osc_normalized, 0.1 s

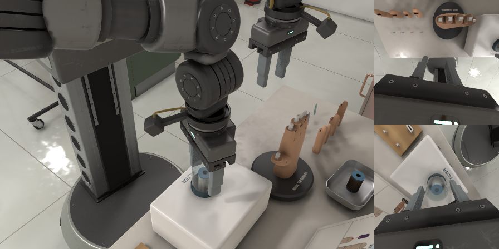R 494 -93 889, 0 0 -100, -95 30 0, 64. L 444 142 970, 0 0 -100, -9 -100 0, 44. Camera 782 -390 1375, -56 50 -66, 67 75 -1

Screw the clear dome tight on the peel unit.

[0.001, -0.009, 0.070, 0.000, 0.000, 0.000, -0.29, 0.000, 0.000, 0.000, 0.000, 0.000, 0.000, 0.21]
